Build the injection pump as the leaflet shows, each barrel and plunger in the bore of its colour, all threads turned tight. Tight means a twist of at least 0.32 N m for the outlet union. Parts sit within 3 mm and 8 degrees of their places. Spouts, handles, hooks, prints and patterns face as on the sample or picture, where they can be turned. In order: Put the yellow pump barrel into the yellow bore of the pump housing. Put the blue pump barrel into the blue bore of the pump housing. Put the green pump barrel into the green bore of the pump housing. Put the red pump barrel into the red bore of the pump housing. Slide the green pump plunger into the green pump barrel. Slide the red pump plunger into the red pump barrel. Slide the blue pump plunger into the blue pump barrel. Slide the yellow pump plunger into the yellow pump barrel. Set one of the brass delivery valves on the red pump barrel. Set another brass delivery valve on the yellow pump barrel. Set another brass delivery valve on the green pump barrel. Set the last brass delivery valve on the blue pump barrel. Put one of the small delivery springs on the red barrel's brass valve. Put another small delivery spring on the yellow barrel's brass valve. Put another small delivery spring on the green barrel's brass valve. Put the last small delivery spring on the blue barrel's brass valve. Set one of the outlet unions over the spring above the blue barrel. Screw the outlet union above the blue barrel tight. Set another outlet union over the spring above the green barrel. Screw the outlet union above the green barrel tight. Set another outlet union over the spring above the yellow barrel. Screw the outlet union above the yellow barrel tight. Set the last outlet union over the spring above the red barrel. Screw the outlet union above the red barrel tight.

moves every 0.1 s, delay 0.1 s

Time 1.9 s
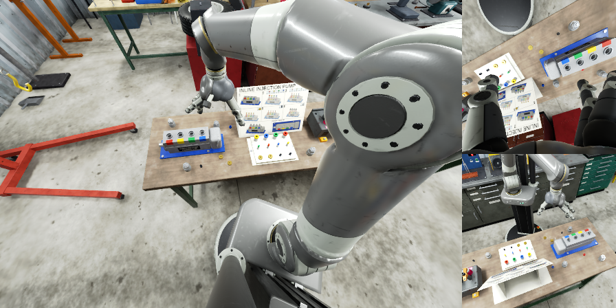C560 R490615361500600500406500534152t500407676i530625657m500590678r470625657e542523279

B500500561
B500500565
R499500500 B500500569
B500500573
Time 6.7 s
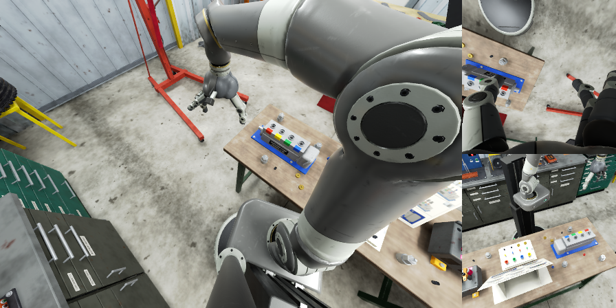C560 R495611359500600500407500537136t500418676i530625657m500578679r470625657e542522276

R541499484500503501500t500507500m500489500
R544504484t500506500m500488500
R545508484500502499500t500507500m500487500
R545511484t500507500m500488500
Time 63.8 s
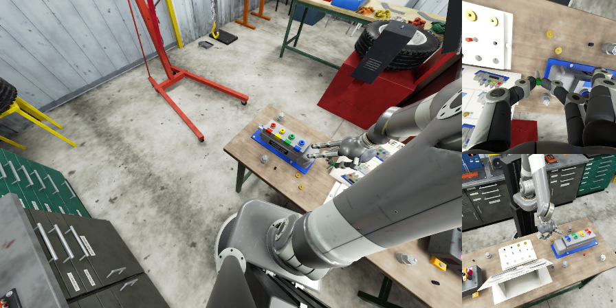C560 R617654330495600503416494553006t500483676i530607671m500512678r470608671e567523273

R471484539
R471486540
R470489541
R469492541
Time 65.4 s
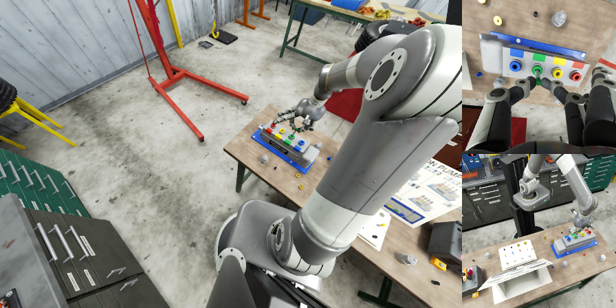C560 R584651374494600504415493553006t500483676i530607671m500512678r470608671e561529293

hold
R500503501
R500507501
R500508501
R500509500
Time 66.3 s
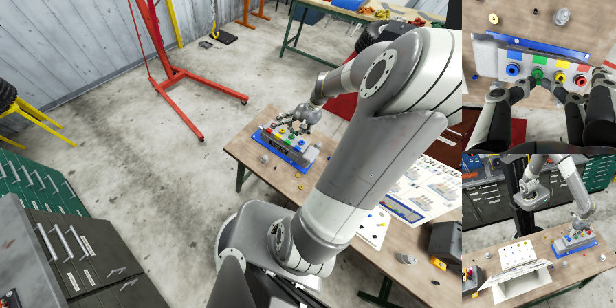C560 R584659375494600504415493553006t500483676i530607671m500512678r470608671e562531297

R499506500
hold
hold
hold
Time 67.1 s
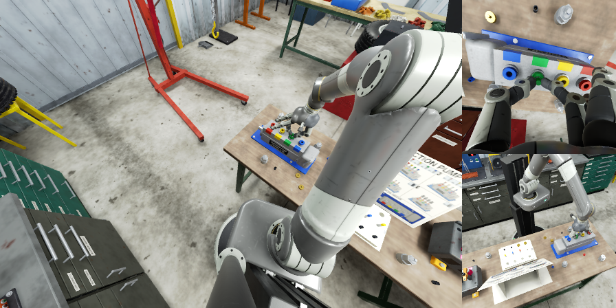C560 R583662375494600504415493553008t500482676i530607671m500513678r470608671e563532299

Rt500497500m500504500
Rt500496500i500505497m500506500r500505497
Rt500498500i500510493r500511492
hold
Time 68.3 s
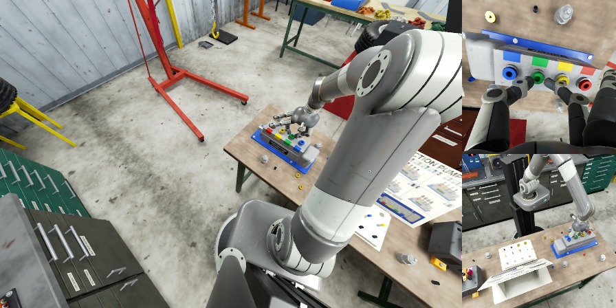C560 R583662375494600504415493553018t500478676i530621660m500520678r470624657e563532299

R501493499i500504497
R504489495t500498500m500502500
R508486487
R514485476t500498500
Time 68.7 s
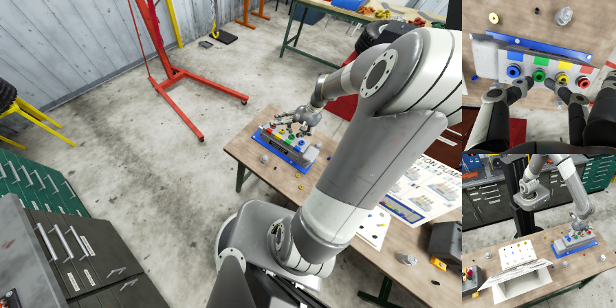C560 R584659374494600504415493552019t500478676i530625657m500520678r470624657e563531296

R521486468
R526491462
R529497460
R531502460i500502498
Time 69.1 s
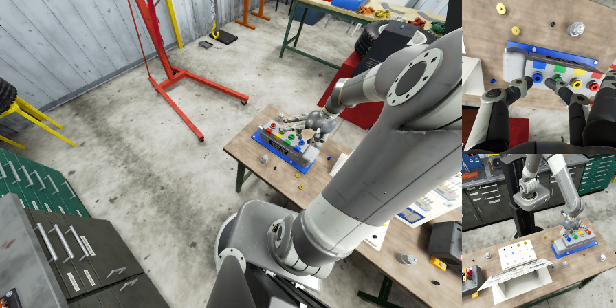C560 R594654359494600504415493552022t500476676i530623658m500522679r470624657e563526286

R532504460
R532506460
R531507460
R531507460
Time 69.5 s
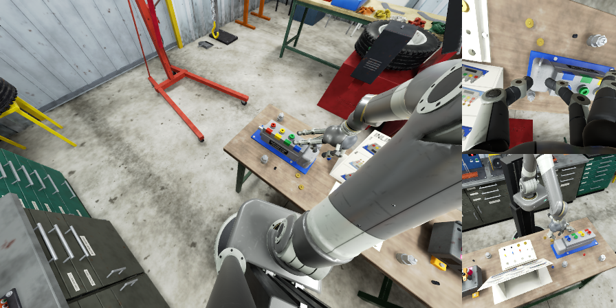C560 R609656341494600504415492552022t500476676i530623659m500522679r470624657e566524278

R531508461
R531509461
R532509461
R532509460
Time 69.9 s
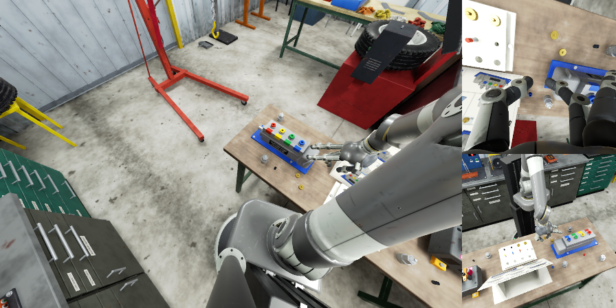C560 R623660324494600504415492552022t500476676i530623659m500522679r470624657e570524274

R531510461
R531512462
R531513462e518506503
R530515463
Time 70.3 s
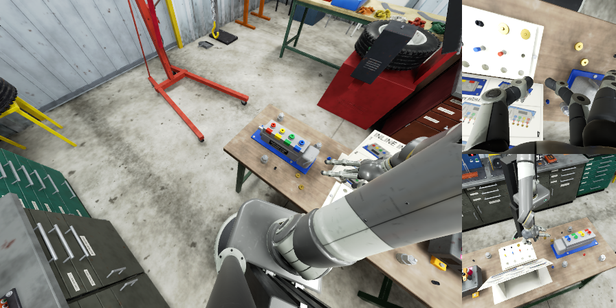C560 R637665306494600504415492552022t500476676i530623659m500522679r470624657e577525273

R530518463
R527520466
R522522473
R514521482
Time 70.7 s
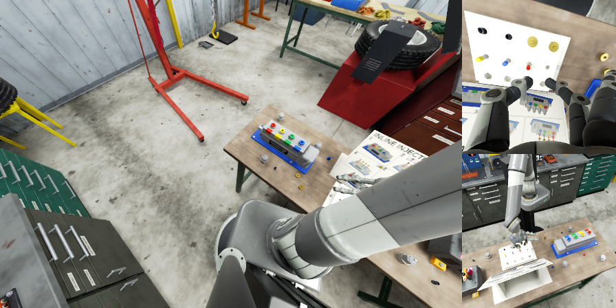C560 R649673291493600504415492553022t500476676i530623659m500522679r470624657e588529274

R507516492
R502509497
R500504499
hold
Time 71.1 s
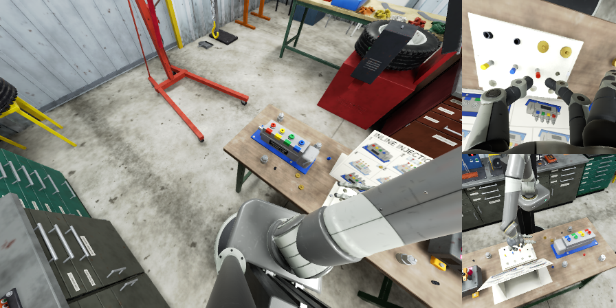C560 R652679287494600504415493552022t500476676i530623659m500522679r470624657e595533274

hold
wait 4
R500503500
R500507501
R500513501
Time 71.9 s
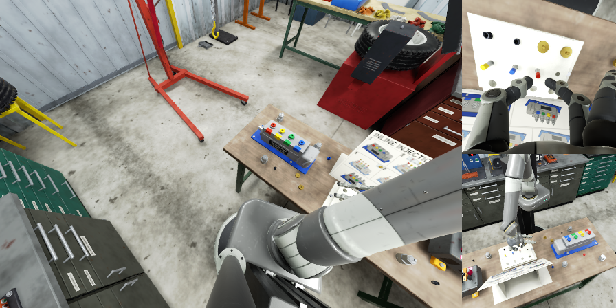C560 R652680287494600504415493553022t500476676i530623659m500522679r470624657e596533275

R500517501t500503500i500502498m500496500
R499515500t500503499i500501499m500494498r500499501
R500509500t500503500i500502498m500497500r500501500
R500504500t500503499i500502498m500495498r500499501
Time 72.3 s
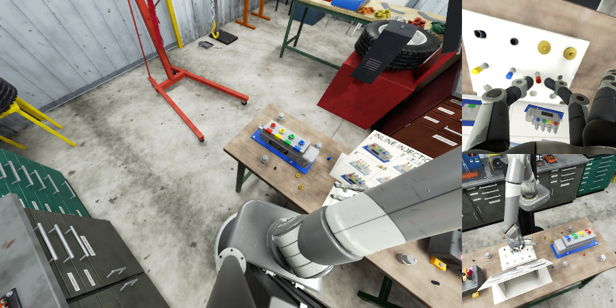C560 R652686288494600504415493553018t500478676i530622659m500519678r470624657e600536276

R500501500t500501500i500503497m500500501r500500499
Ri500504496
Rt500503501i500503497m500498501r500503497
Rt500504500m500495500r500504496
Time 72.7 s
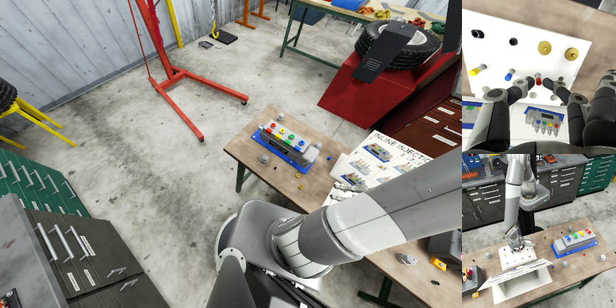C560 R652687288494600504415493552014t500479675i530621660m500517678r470621661e601537276

Rt500504500m500494499
Rt500505500m500494500
Rt500502499m500497498
Rt500505498i500501499m500492496r500502498
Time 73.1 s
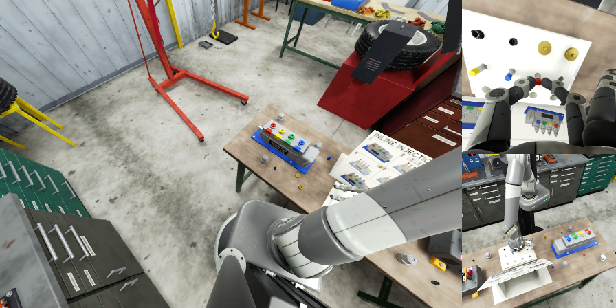C560 R652687288494600504415493553008t500482676i530621661m500514679r470620661e601537276

Rt500508496i500497502m500486493r500498502
Rt500509496i500494505m500486494r500495504
Ri500493505m500486494r500493505
Ri500495504r500493505
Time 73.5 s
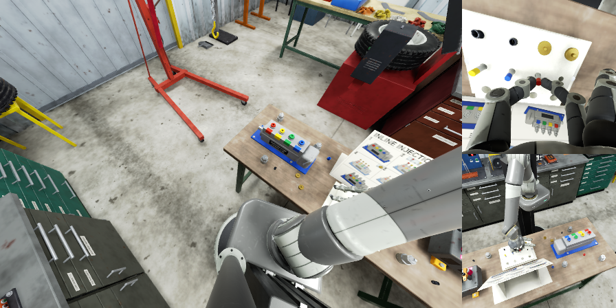C560 R652687288494600504415493553006t500483675i530615665m500513677r470617664e601537276

Ri500496503r500493505
Ri500495504r500493505
Ri500497502
R500499500r500498501
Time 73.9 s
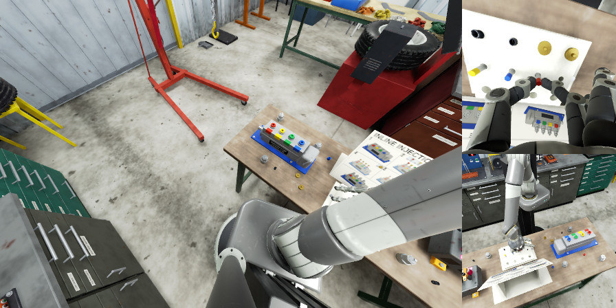C560 R652687288494600504415493553006t500484675i530610669m500513677r470609670e601537276

R500494500i500499500r500501499
R499486501
R495476505i500498501r500499501
R489469512i500495503r500496502
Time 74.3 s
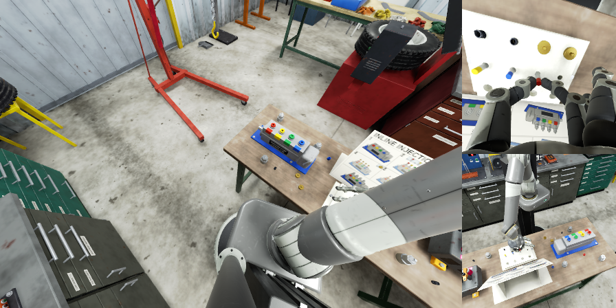C560 R652684288494600504415493553006t500484675i530606671m500513677r470607671e598535275

R481468523i500494503r500497502
R473470532r500500499
R470473536i500497501r500499500
R469475537i500496502
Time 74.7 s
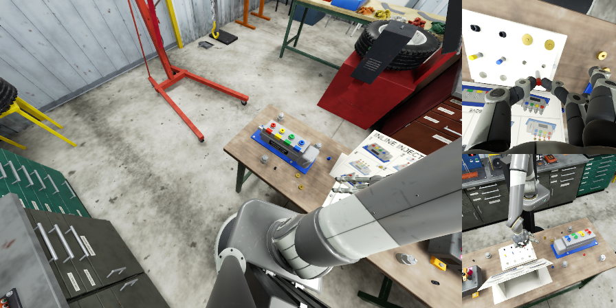C560 R644671297495600504415493553006t500484675i530601674m500513677r470604672e585528274

R468478538i500495502r500495503
R468480539
R467481540
R468481539
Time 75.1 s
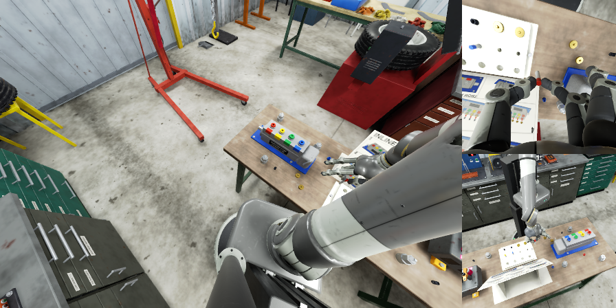C560 R630661314495600504415493553006t500484675i530596676m500513677r470601674e573524273

R467482539
R467484539
R467485540
R467486541
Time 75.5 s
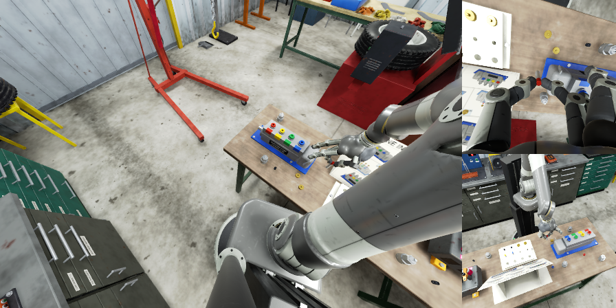C560 R615653331495600504415494553006t500484675i530595676m500513677r470599675e566522272

R466487540
R466488540
R465489541
R466491541
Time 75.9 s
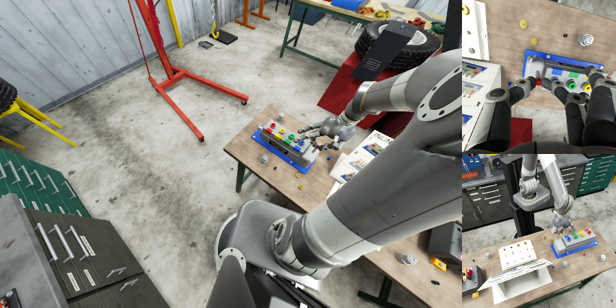C560 R600647349495600504415493553006t500484675i530595676m500513677r470599675e562522276

R466493541
R465494541e492507522
R465496541
R465498541
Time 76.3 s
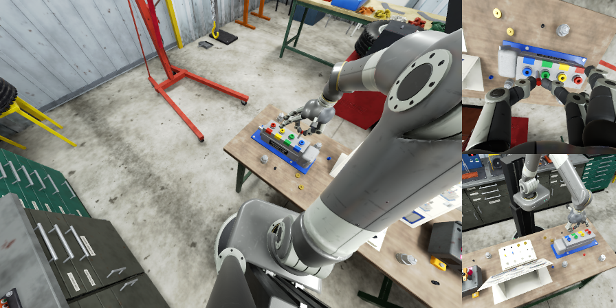C560 R584643367494600503415493553006t500484675i530595676m500513677r470599675e560525284

R466501541
R466504540
R469510536
R475515529
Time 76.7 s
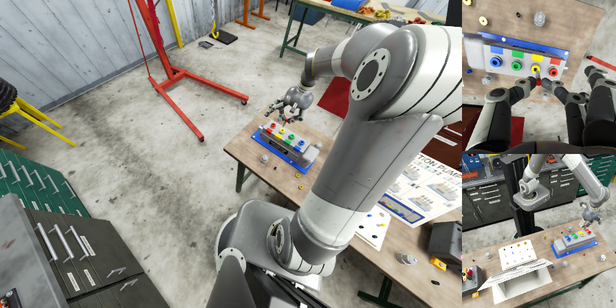C560 R568644385494600503415493553006t500484675i530595676m500513677r470599675e557530296

R486515517
R495513507
R499507501
hold
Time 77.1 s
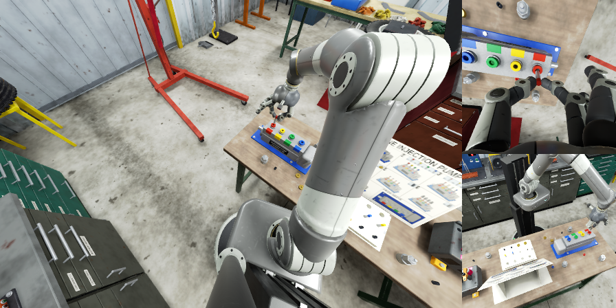C560 R561650394494600503415493553006t500484675i530595676m500513677r470599675e555535305

hold
hold
hold
hold
hold
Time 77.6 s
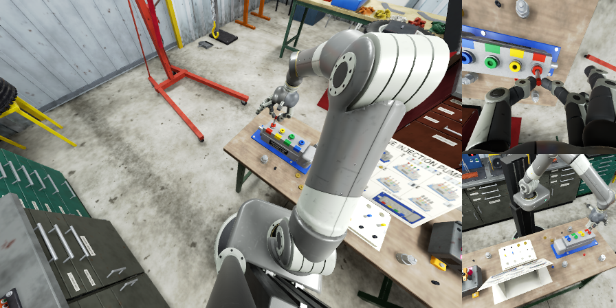C560 R561651394494600504415493553006t500484675i530595676m500513677r470599675e556535305

R501503501
R501507501
R500509501
R500509500
R500515500
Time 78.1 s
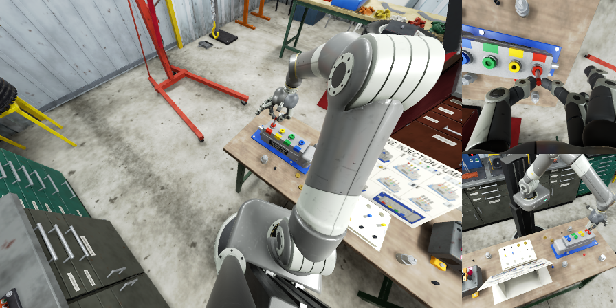C560 R561653394494600504415493552006t500484675i530595676m500513677r470599675e556536306

R500521500
R500519500
R500513500
R500506499
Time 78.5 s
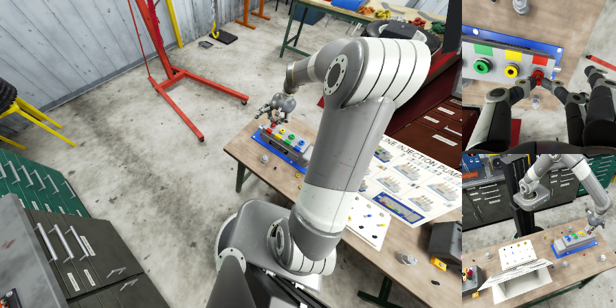C560 R561661394494600504415493553006t500484675i530595676m500513677r470599675e556539309

hold
hold
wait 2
Rt500504499m500493498
Rt500501500m500499500
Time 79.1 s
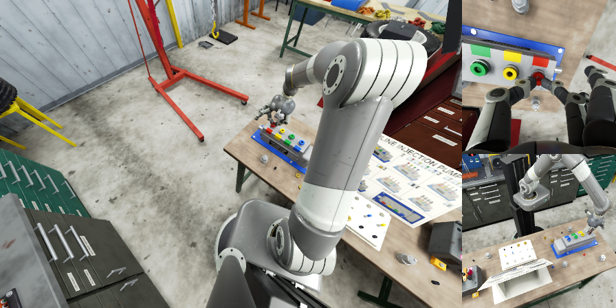C560 R561662394494600504415493553006t500484675i530595676m500513677r470599675e556539310

Rt500498500m500501500
Rt500497500m500503500
Rt500496499m500503499
hold
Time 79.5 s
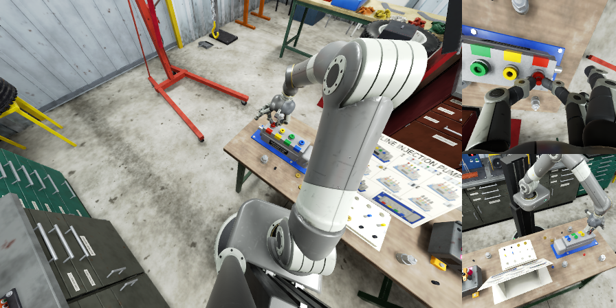C560 R561662394494600504415493553010t500482676i530595676m500515678r470599675e556539310

Rt500498500i500511494m500503500r500510494
Ri500519489m500503501r500514491
Rt500499501i500520488r500515490
Ri500518488r500514490
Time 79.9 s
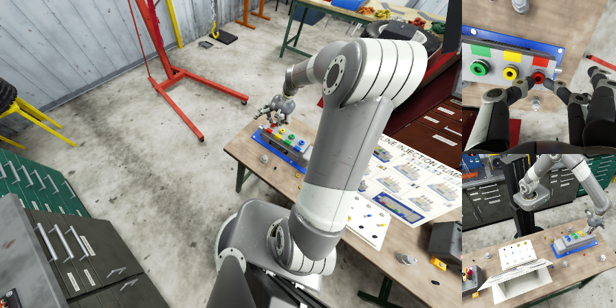C560 R561662394494600504415493553016t500479675i530604672m500518678r470606671e556539310

Ri500511492m500501500r500513490
Ri500508493
Ri500505496r500506495
R500497500
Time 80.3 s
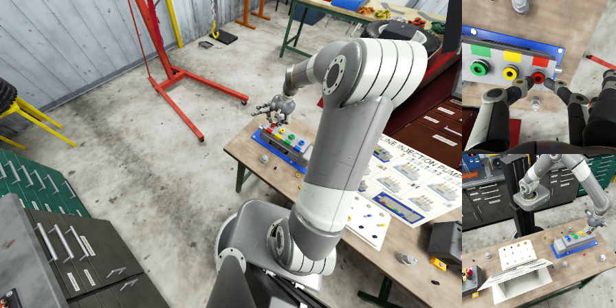C560 R561662394494600504415493553018t500478676i530621660m500520678r470622659e556539310

R501492500
R505487495t500498500m500502500
R513484486
R521485477m500502500
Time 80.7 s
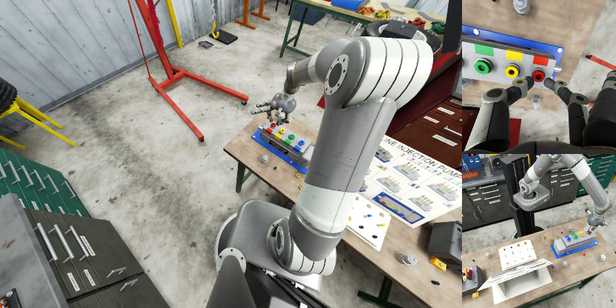C560 R562659393494600504415493552019t500478676i530625657m500520678r470625657e557537307

R526488471
R530493467t500499500
R533498463
R536501460
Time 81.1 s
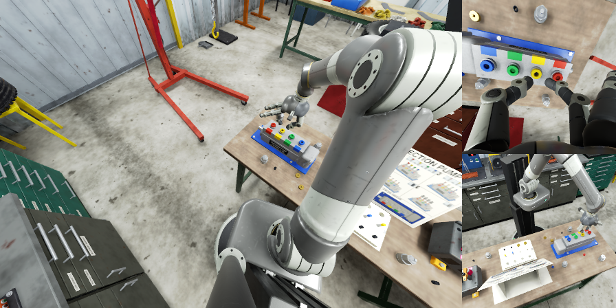C560 R573654382494600504415493552022t500476676i530625657m500522678r470625657e560531297

R536502459
R536503459
R535503459
R535504459
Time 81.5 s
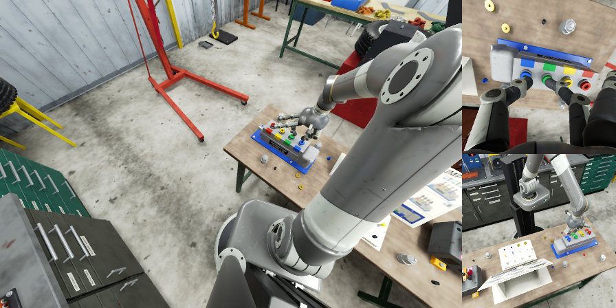C560 R589655364494600505415492552023t500476676i530625657m500522678r470625657e564527287

R535505459
R535505459
R535505459
R535505459
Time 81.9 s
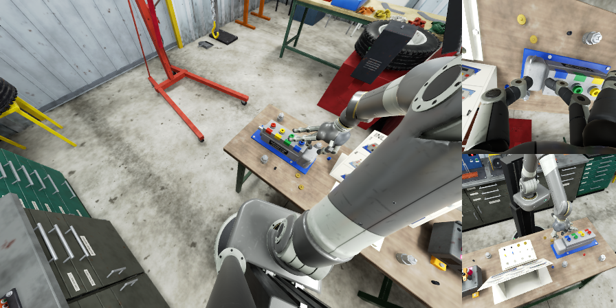C560 R605657346494600504415492552023t500476676i530625657m500522678r470625657e567524279

R535505459
R535506459
R535506460
R534506460
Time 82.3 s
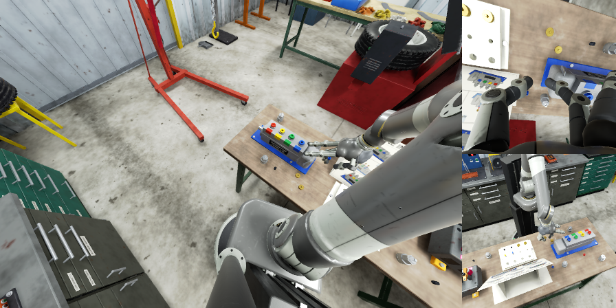C560 R620659328494600504415492552023t500476676i530625657m500522678r470625657e571524275

R534507459e512503498
R534508459
R534509460
R535510460
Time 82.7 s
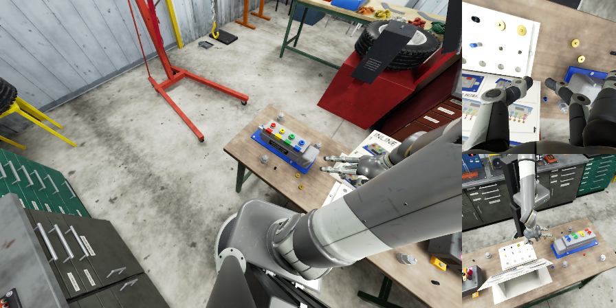C560 R636662310494600504415492552023t500476676i530625657m500522678r470625657e577525273

R535511460
R534513460
R534515461
R530518464
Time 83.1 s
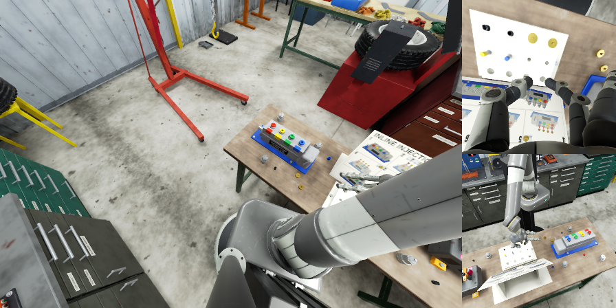C560 R651667292494600504415492552023t500476676i530625657m500522678r470625657e588529271

R525522470
R518522479
R509517489
R503510496
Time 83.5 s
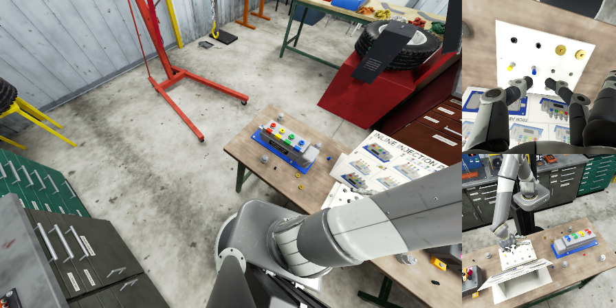C560 R662676279493600504415492552023t500476676i530625657m500522678r470625657e600535270

hold
hold
hold
hold
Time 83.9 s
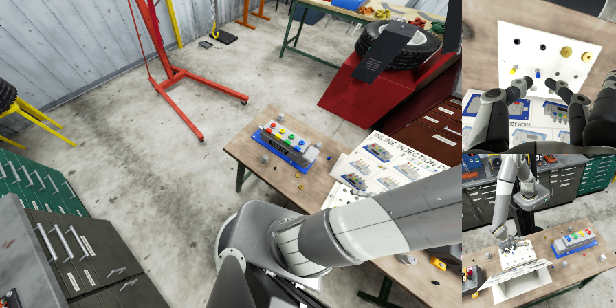C560 R663679278494600504415493553023t500476676i530625657m500522678r470625657e602536270

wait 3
R499504501
R499508501
R500514501
R500516500t500504500m500496500e512508497
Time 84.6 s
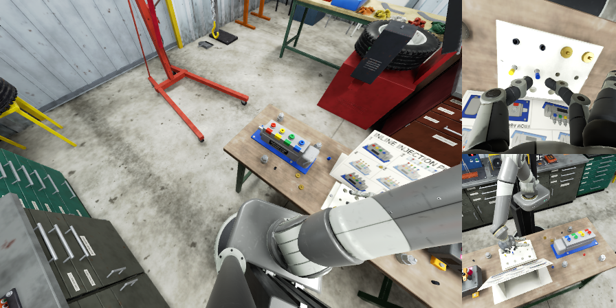C560 R663681278494600504415493552023t500476676i530625657m500522678r470625657e603537270

R500514500t500503499m500495498r500499501e510506496
R500509500t500503500m500497500r500500499e506504498
R500504501t500503499m500495499r500499500
Rt500499500m500501501r500501499
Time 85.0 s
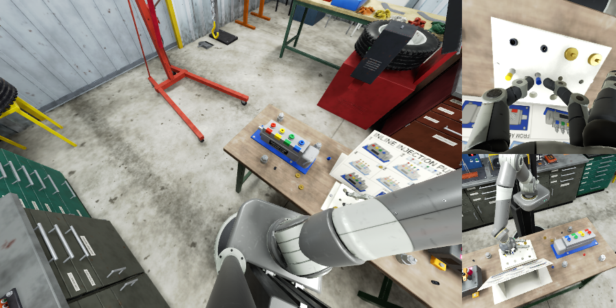C560 R663687278494600504415493552016t500478676i530625657m500518677r470624658e607540270

Rt500504499i500499501m500495498r500502498
Rt500502501i500500499m500498501r500504496
Rt500504500m500496500
Rt500504500i500501499r500504496
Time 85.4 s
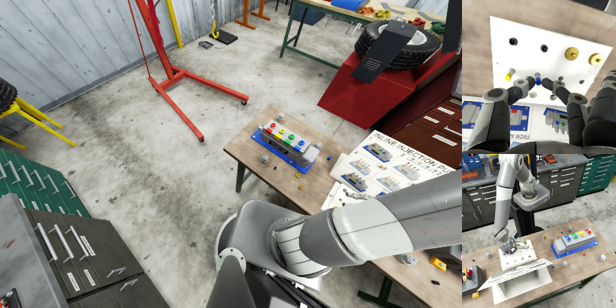C560 R663687278494600504415493553011t500481676i530623659m500515677r470620661e607540270

Rt500505500m500496500
Rt500502499m500497499r500505496
Rt500504498i500500499m500491496r500502498
Rt500507496i500495504m500486493r500497502
